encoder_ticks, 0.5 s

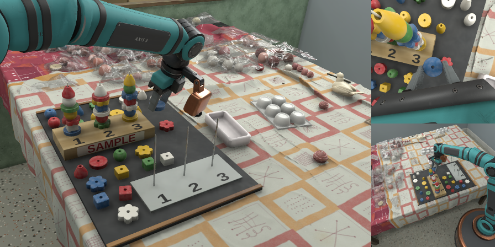R joints -33 12 96 21 73 79, 614 445 113, -20 28 -94, 79 61 1, 47. Camera 337 -487 636, 31 80 -52, 94 -33 7
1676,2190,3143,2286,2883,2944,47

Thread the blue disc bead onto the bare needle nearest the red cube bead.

1764,2086,3193,2267,2985,2828,38
